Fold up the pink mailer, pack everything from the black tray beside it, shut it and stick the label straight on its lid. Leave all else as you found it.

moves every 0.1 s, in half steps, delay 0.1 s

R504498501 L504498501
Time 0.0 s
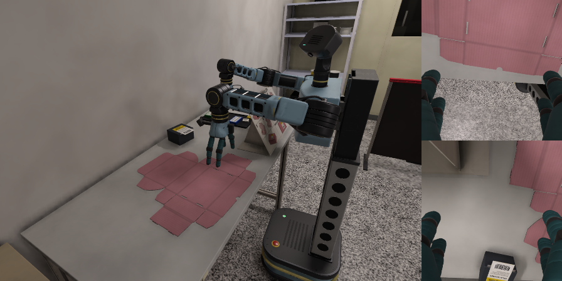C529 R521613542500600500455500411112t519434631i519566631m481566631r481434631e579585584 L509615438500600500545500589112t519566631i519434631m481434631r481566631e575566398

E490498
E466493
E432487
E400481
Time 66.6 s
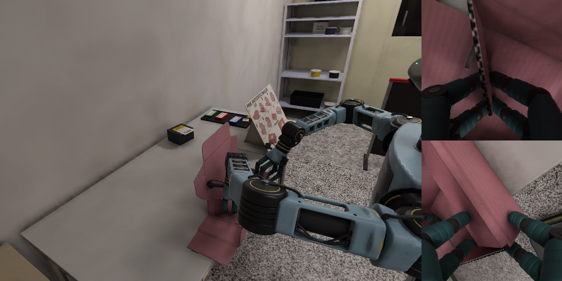C529 R554653450448583481578556529040t519469630i519525629m481521629r481470630e652601490 L514666418488599502510499600000t519502628i519490628m481495629r481505629e527590344

R500494504486498534500m500500499
Ri500496499
R496500500496500509500m500501500
Ri500497499
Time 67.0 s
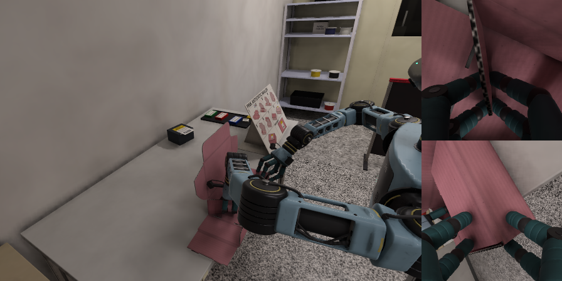C529 R554652450433569474565572525036t519471629i519524629m481522628r481470630e662603489 L514666418488599502510499600000t519502628i519490628m481495629r481505629e527590344

Ri500498499m500501501
hold
R493504500500500496500m500501501
R490506499503502486500i500499500m500502501
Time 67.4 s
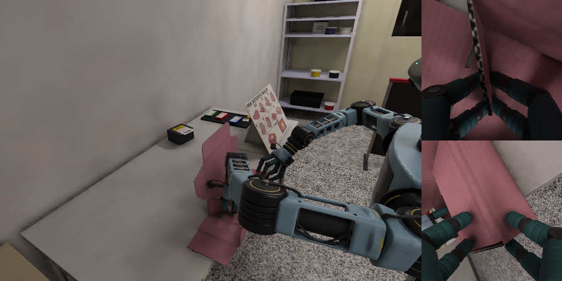C529 R554652450431567474563574524036t518471629i519523629m481524629r481470630e663603489 L514666418488599502510499600000t519502628i519490628m481495629r481505629e527590344

R487508498509502473500
R485510498513502464500m500502500
R485512498515502458500i500501500
R486512499515502458500t499500500e422482496
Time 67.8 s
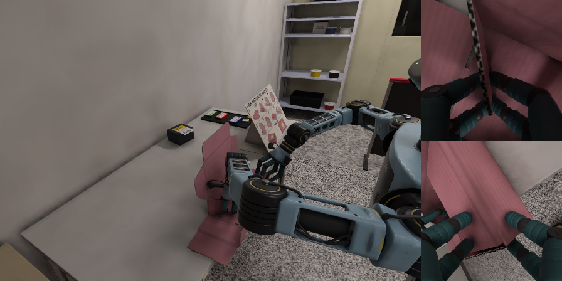C529 R554652450439576477571565526035t518471629i519522629m481525630r481470630e657603490 L514666418488599502510499600000t519502628i519490628m481495629r481505629e527590344

R487514498516502457500i500502500m500501500e418478491
R487518498516502457500
R487520498515504456500
R489522497514504457500t500500501
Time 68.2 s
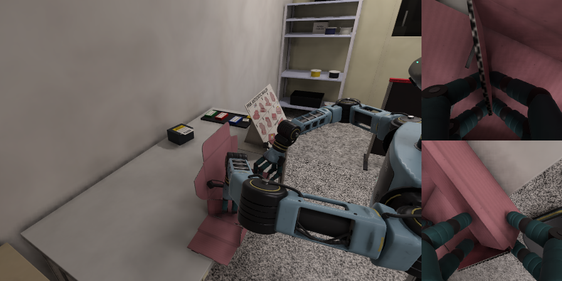C529 R553655450461591486586542530038t518470629i519524629m481527629r481470630e645599489 L514666418488599502510499600000t519502628i519490628m481495629r481505629e527590344

R489520497513502459500i500501501
R489516497510502470500t500501501m500499500
hold
Rt501502500
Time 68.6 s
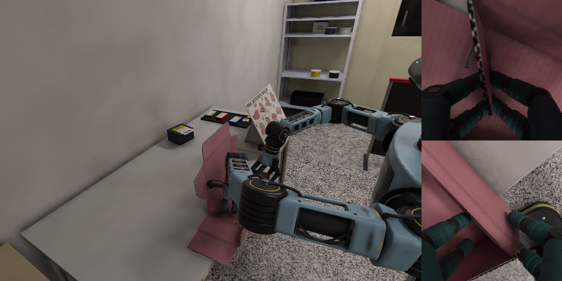C529 R552657450480598493593521531040t517470630i519526630m481527629r481470630e632598485 L514666418488599502510499600000t519502628i519490628m481495629r481505629e527590344

R496506500m500498500
hold
Rt500502499
Rm500498500
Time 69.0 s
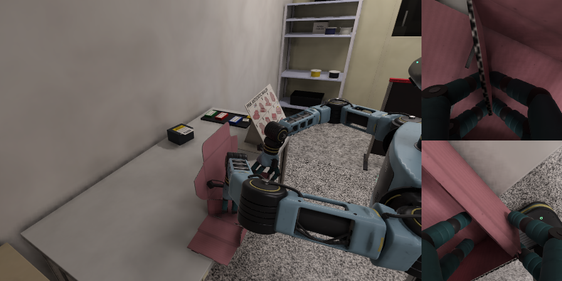C529 R552657449481598494593520531039t518470630i519526630m481527629r481470630e631598485 L514666418488599502510499600000t519502628i519490628m481495629r481505629e527590344

R496508500501506495500t500502499
R494512501503512489500
R494514501504516484500m500498500
R494516501505518481500t500502500m500498500
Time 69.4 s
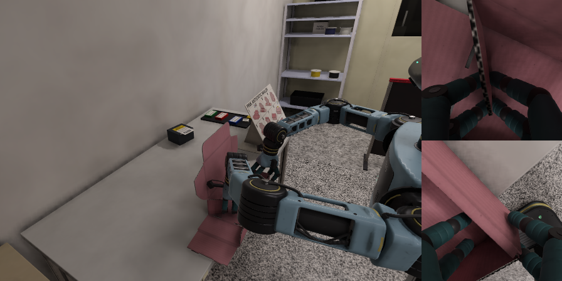C529 R552658450484599495595516528039t518471629i519526630m481526630r481470630e630598484 L514666418488599502510499600000t519502628i519490628m481495629r481505629e527590344

R494514501505518481500t500502500
R494514501503520482500m500498499
R494514501503522486500
R494514501503524489500
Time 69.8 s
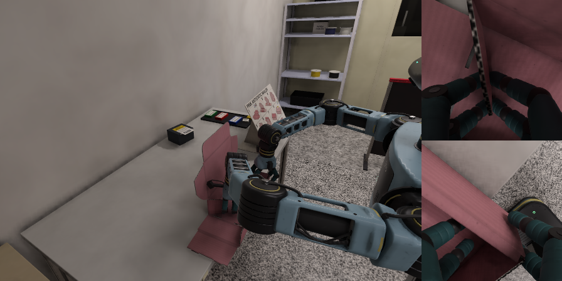C529 R552660450494600499598506518038t518471629i519526630m481526629r481470630e624597481 L514666418488599502510499600000t519502628i519490628m481495629r481505629e527590344

R497514502502526492500
R497512502500524493500m500498500
R497510502500518496500
R497506502t500501501
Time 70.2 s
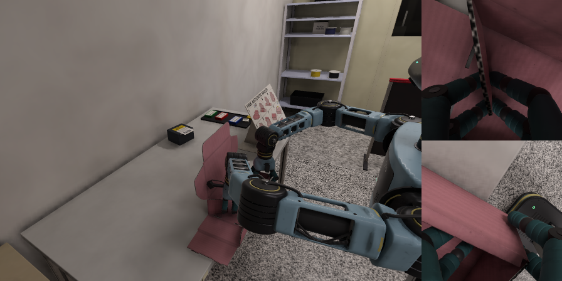C529 R552661450498600500600502505038t518471629i519526630m481525629r481470630e622598480 L514666418488599502510499600000t519502628i519490628m481495629r481505629e527590344

R497504502499504498500
hold
hold
R494504501500506500500m500499500
R494504501500510500500
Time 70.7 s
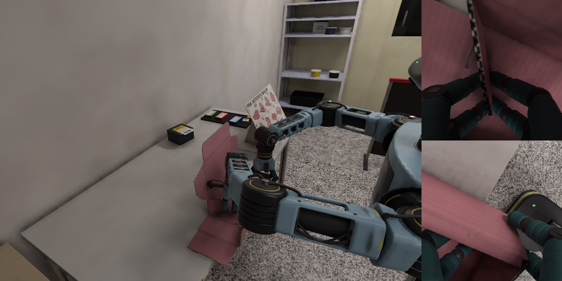C529 R552661450500600500600500501038t518471630i519526630m481525629r481470630e621598480 L514666418488599502510499600000t519502628i519490628m481495629r481505629e527590344

R491504501500514500500
R491506501499514498500t501501499
R491508501
R494510501i500499499
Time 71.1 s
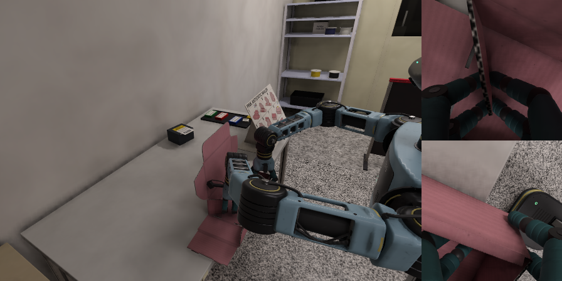C529 R552662450499600500600501496038t518471630i519526630m481526630r481470630e621598479 L514666418488599502510499600000t519502628i519490628m481495629r481505629e527590344

R495512503
R495514503m500497499
R495516503
R495516503m500496499
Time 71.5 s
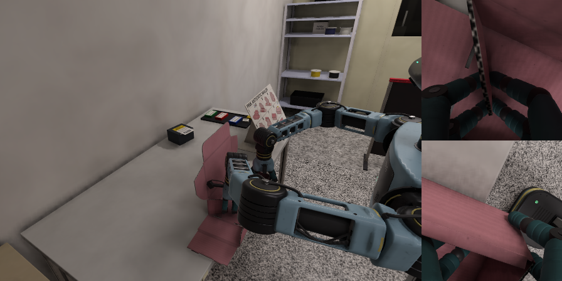C529 R551663450500600500600500493038t518471629i519526629m481527630r481470630e621599479 L514666418488599502510499600000t519502628i519490628m481495629r481505629e527590344

hold
hold
Rt500500501
Ri500498500
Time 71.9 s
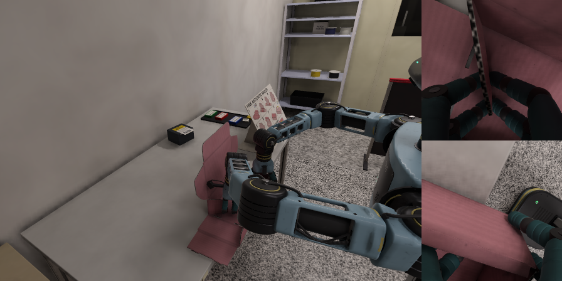C529 R551664450500600500600500493039t518471630i519526629m481526629r481470630e621599479 L514666418488599502510499600000t519502628i519490628m481495629r481505629e527590344

hold
Rt500501500
R494504501500496500500m500496500
R494504501500488500500
R494502501500480500500
R494500501499474503500t501501499i500498500
R493498500500472504500
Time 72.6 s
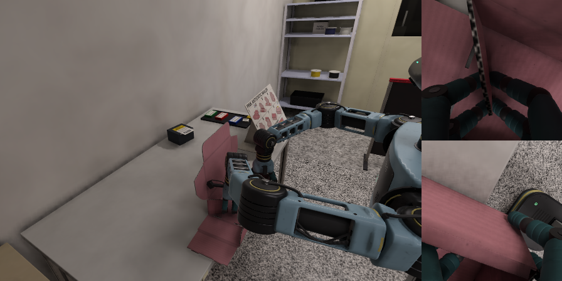C529 R551664450500600500600500499038t518471630i519525629m481526629r481470630e620599479 L514666418488599502510499600000t519502628i519490628m481495629r481505629e527590344

R493496500500472507500
R494494501499476505500i500498500m500497499
hold
Rt499500500
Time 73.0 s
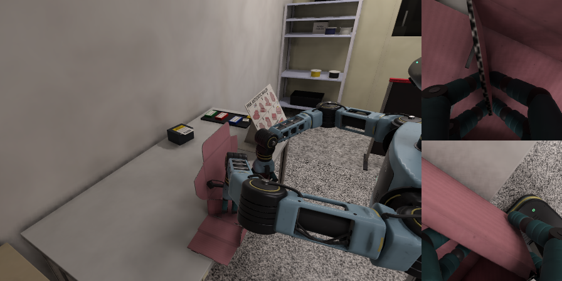C529 R551663449497600499599503514038t519471629i519525629m481525630r481470630e622599480 L514666418488599502510499600000t519502628i519490628m481495629r481505629e527590344

Rm500498499
hold
hold
R496498500502504499500t501498502i500502502m500501501r500502501
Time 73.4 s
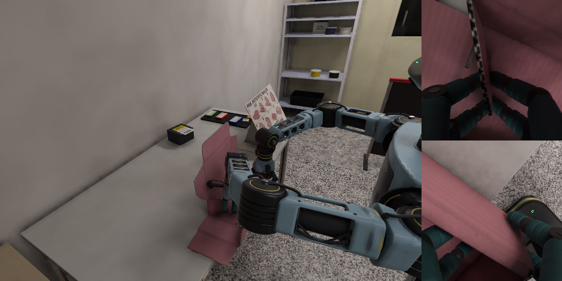C529 R551663449497600499598504517038t518471629i519525630m481525629r481470630e622599480 L514666418488599502510499600000t519502628i519490628m481495629r481505629e527590344

R498496501502508496500t501503501i500495500m500494500r500507500
R500496500501510495500t501511499i500483496m500483496r500518496
R500496500500510493500t500520495i500472489m500471490r500528490
R500498500500508496500t500520493i500472487m500470486r500527488
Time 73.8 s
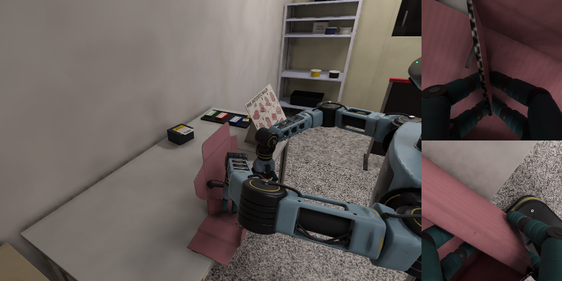C529 R552663449498600500599502514034t518472630i519522630m481524630r481476630e622599480 L514666418488599502510499600000t519502628i519490628m481495629r481505629e527590344

R499496498t500520493i500471486m500468485r500522490
Ri500476488m500472486r500511496
Ri500477489r500505499
Rt501518494i500478489r500506498
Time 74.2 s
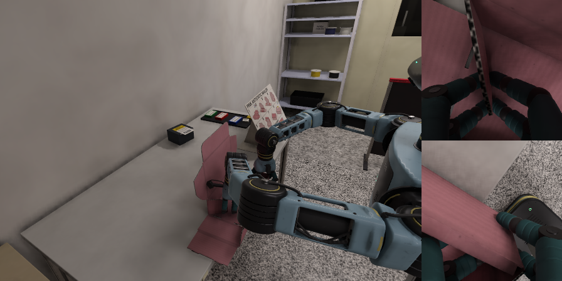C529 R553663450500600500599500511016t518480629i519512628m481515629r481499622e622599480 L514666418488599502510499600000t519502628i519490628m481495629r481504629e527590344

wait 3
R491498496501502497500
R491502496500502493500
R491504496501504490500r500507496
R491506496502504487500
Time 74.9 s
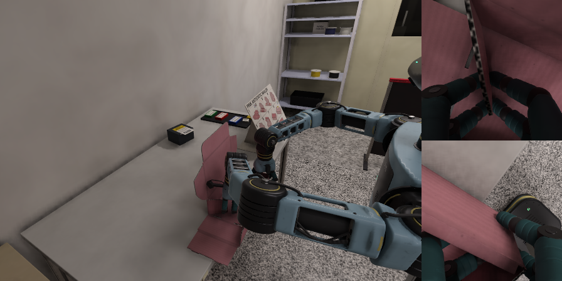C529 R553663450502600500599498512016t518481629i519513629m481515629r481499623e621599480 L514666418488599502510499600000t519502628i519490628m481495629r481504629e527590344

R491510496502504487500
R491512496502502487500
hold
hold
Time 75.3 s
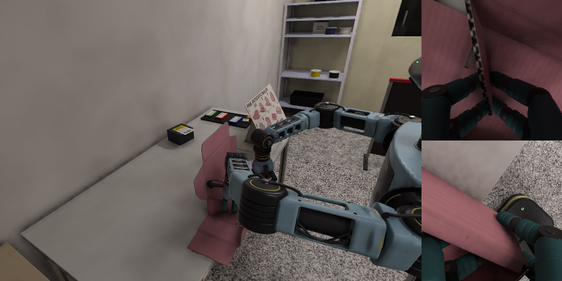C529 R553663450509600501599491512015t518481628i519513629m481515629r481499622e618599477 L514666418488599502510499600000t519502628i519490629m481495629r481505629e527590344

hold
hold
R492512498499504494500
R491514496500504488500
R489516497500504484500
